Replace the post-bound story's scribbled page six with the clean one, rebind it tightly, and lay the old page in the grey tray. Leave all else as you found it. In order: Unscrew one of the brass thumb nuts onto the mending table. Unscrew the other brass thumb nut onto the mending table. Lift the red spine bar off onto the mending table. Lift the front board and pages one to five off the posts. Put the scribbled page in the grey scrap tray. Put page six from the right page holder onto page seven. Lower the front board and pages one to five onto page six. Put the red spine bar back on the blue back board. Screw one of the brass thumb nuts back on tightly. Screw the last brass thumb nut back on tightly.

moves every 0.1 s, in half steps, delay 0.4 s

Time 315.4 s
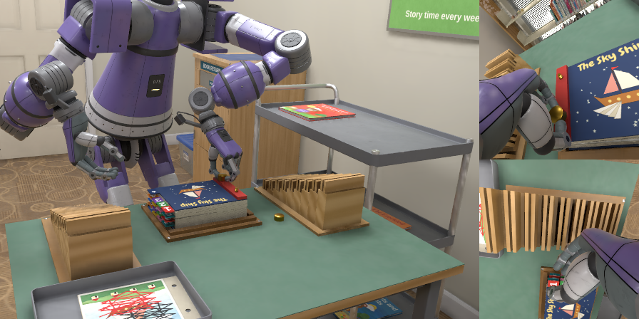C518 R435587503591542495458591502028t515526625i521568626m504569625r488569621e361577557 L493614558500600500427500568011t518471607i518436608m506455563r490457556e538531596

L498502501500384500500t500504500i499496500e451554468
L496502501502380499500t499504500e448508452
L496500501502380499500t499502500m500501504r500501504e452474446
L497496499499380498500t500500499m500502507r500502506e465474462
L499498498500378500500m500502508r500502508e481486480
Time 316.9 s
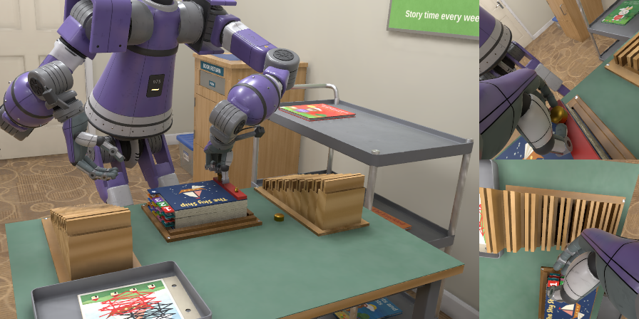C518 R435587503591542495458591502028t515526625i521568626m504569625r488569621e361577558 L492614557500600499537499407018t517476607i517430608m506457574r490460565e530543591

L502500499498388501500
L500498500499430503500
hold
hold
L500502500497500499500
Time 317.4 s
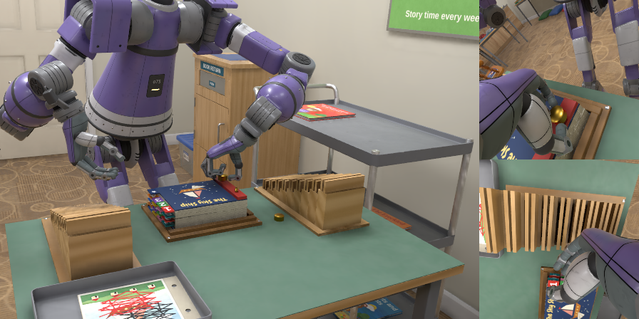C518 R435587503591542495458591502028t515526625i521568626m504569625r488569621e361577558 L492614557501600500600499491018t517476607i517430608m506457574r490460566e543547613

hold
hold
L498500501500502500500t500497500i500503500
Lt501495500i501505500
L500500500502504499500i501505500
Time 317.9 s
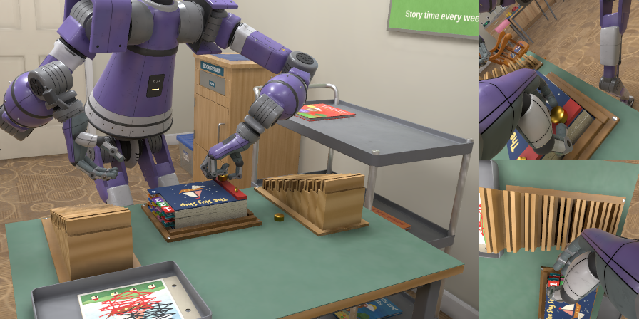C518 R435587503591542495458591502028t515526625i521568626m504569625r488569621e361577558 L492614557500600500599500512018t517476607i517430608m506457574r490460566e546548621

Lt500501500i501505500
L500500500500502500500i500503500
L498500501500510500500t500499498i500503498m500500499r500500499
L500500500500550500500t500495498i501505497m500500497r500500497
L500500500500594500500t500492497i501507496
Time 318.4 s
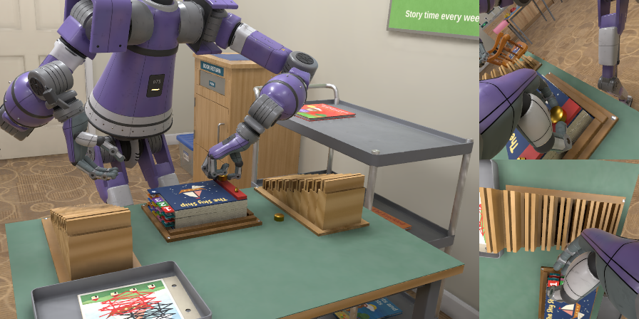C518 R435587503591542495458591502028t515526625i521568626m504569625r488569621e361577558 L492614557500600500599500510012t518473607i518435608m506457574r490460566e546548621

L498500501500616500500m500500497r500500497
L498500501500620500500t500493498i501508497m500500497r500500497
L498500501499620498500m500500497
L499500503501618497500m500500497r500500497
L499500503501618497500m500500497r500500497
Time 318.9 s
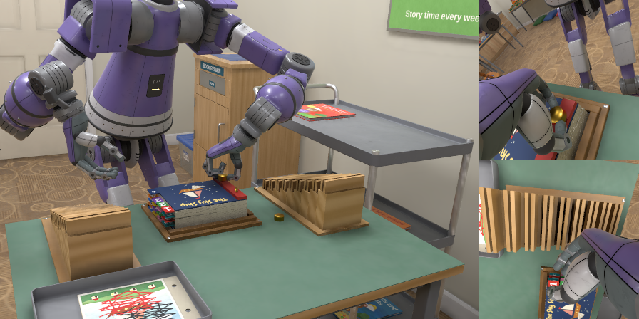C518 R435587503591542495458591502028t515526625i521568626m504569625r488569621e361577558 L492614557500600500593500464011t518473606i518436607m506457572r490459564e543548612

L501500502499622498500
L501500502499620498500m500500497r500499497
L501500502499620498500
L503500501499620498500
L502500499500622500500i502509496m500499498r500499499
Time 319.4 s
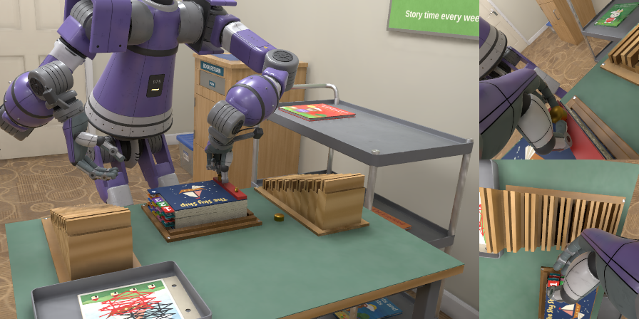C518 R435587503591542495458591502028t515526625i521568626m504569625r488569621e361577557 L492614558500600500521500402010t518472607i518436608m506457567r490459560e529544591

L502500499500620500500e500454485
L502500499500618500500
L504500499500620500500
L504500499502622499500e536480526
L501502497502620499500e563516561
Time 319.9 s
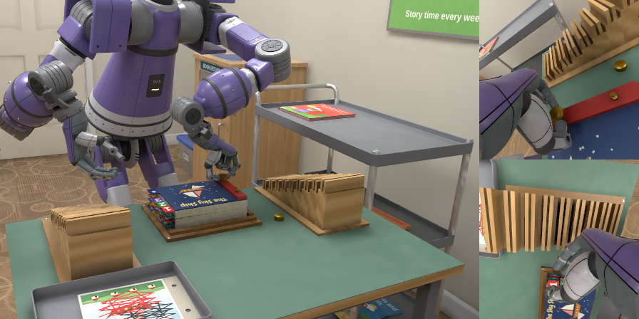C518 R435587503591542495458591502028t515526625i521568626m504569625r488569621e361577557 L492614558500600500415500448011t518472607i518436608m506456564r490458556e524536584

L501502497500610500500e566512568
L499500498498570501500
L500500500500526500500
Lt499495498i501507497m500499500r500499500
Lt499494497i501508496
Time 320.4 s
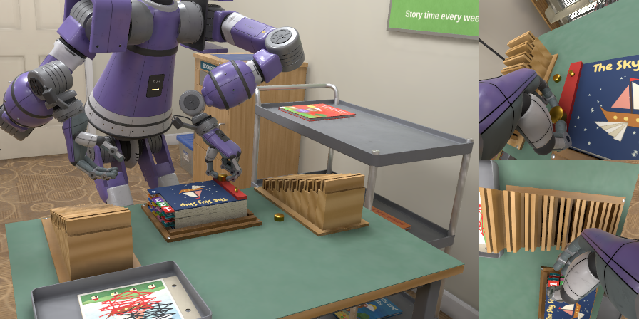C518 R435587503591542495458591502028t515526625i521568626m504569625r488569621e361577557 L493614558500600500415500552011t518472607i518436608m506456563r490458556e532529588

Lt499497498i501505498
Lt500499499i500502499m500501500
L499500498500496500500t500501500i500499500m500501500r500501500
Lt500502500i500499500
L500500500500488500500t500503500i500498500e500518504
L500500500498448501500t500503500i500498500
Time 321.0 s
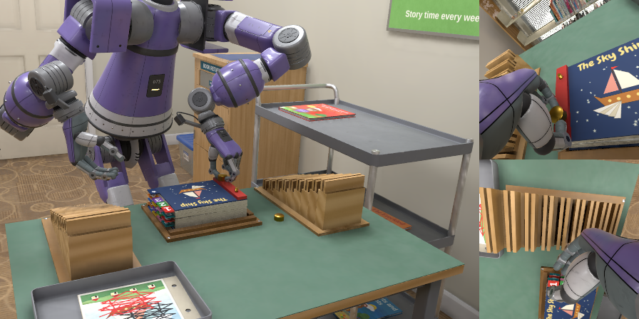C518 R435587503591542495458591502028t515526625i521568626m504569625r488569621e361577558 L493614558500600500427500569011t518472607i518436608m506455563r490457556e537528593

L500502500498406501500t500504500i500496500
L498502501500384500500m500500501
L497500503502380499500t499501500i499498500m500501505r500501505e453524463
L497500503502380499500m500502507r500502506e454480450
L497498499499382498500t499499500m500501507r500502506e467472461
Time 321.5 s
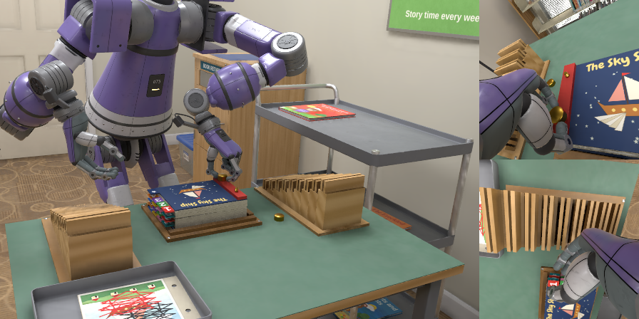C518 R435587503591542495458591502028t515526625i521568626m504569625r488569621e361577558 L493614558500600499411500546016t518475607i518433608m506456563r490458556e536533593

L497498497498380501500m500500506r500501505e481486480
L499498496498382501500m500499504r500500504e497500497
L499500498500382500500
L500502500501382502500
L499500498501382502500m500500501
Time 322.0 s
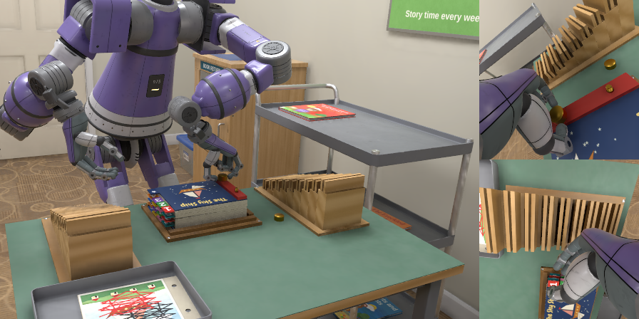C518 R435587503591542495458591502028t515526625i521568626m504569625r488569621e361577557 L492614558500600500419500441018t517477607i517430608m506457570r490460562e525538585

L499500498500382500500
L502502499500382500500
L502502499498382501500
L502500499498384501500
L502500499500380500500
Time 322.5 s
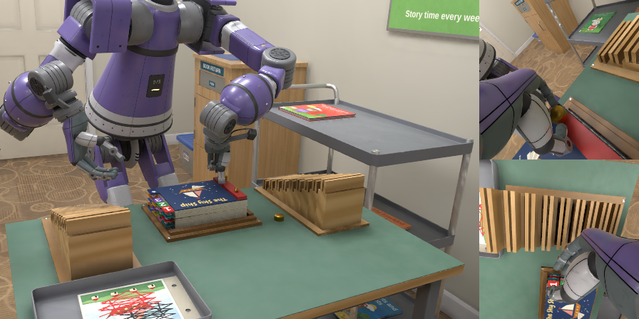C518 R435587503591542495458591502028t515526625i521568626m504569625r488569621e361577557 L492614557500600500516500401018t517476607i517430608m506457574r490460566e528542589

L502500499500382500500
L502500499498388501500
L500498500498430501500
L498500501498474501500
hold
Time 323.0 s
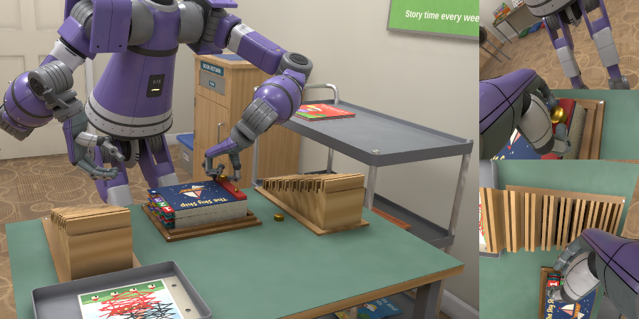C518 R435587503591542495458591502028t515526625i521568626m504569625r488569621e361577557 L492614557500600500591500459018t517476607i517430608m506457574r490460566e541547608

hold
Lt500497500i500503500
L501500502500504500500t501495500i501506500
hold
Lt500497500i501506500
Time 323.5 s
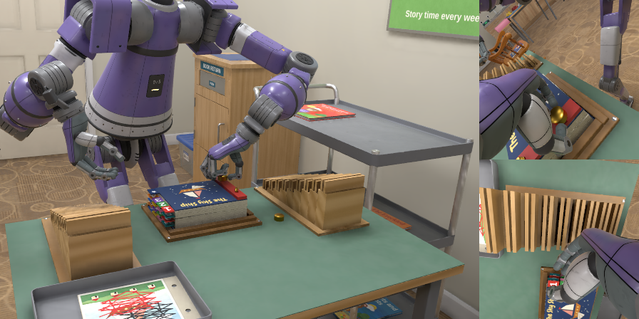C518 R435587503591542495458591502028t515526625i521568626m504569625r488569621e361577557 L492614557500600500599500512018t517476607i517430608m506457574r490460566e546548621

L499500498500502500500t499502499i500501499
L500500500500512500500t499499499i500503498m500500499
L500500500500552500500t500495497i501506496m500500497r500500497
L498500501500594500500t501492497i502507496
L498500501500612500500t501494498i501507497m500500497r500500497
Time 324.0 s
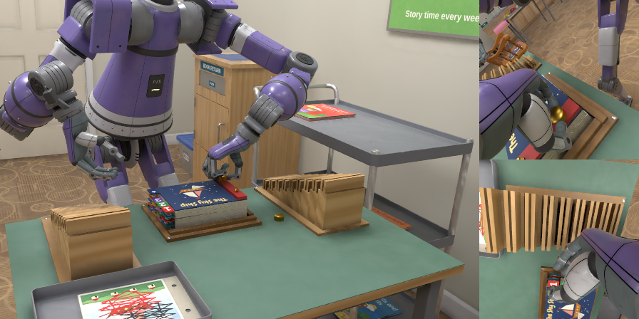C518 R435587503591542495458591502028t515526625i521568626m504569625r488569621e361577557 L492614557500600500599500510012t517473607i518436609m506457574r490460566e546548621

L496500501500620500500t500493498i501509497m500500497r500500497
L499500503501620497500m500500497
L499500503501620497500m500500497r500500497
L499500503501620497500t500493497m500500497r500499497
L501500502499620498500
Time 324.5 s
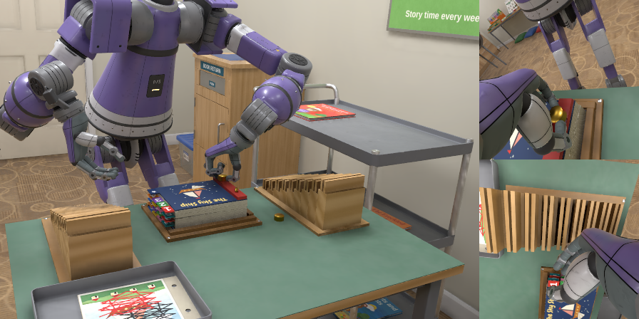C518 R435587503591542495458591502028t515526625i521568626m504569625r488569621e361577557 L492614557499600499583500444011t518472606i518436608m506457571r490460562e540547607

L501500502500620500500m500500497r500499497
L501500502501620497500
L503500501499620498500
L503500501500622500500m500499498r500499499
L502500499500620500500
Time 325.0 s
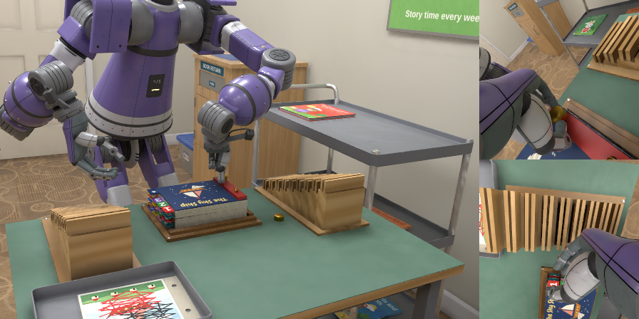C518 R435587503591542495458591502028t515526625i521568626m504569625r488569621e361577557 L492614558499600499488499401010t518472607i518436608m506456566r490459558e527543589

L504500499502620499500
L504500499502616499500
L504500499500618500500e536474524
L502502499500620500500e563510559
L501500497500612500500e568510567
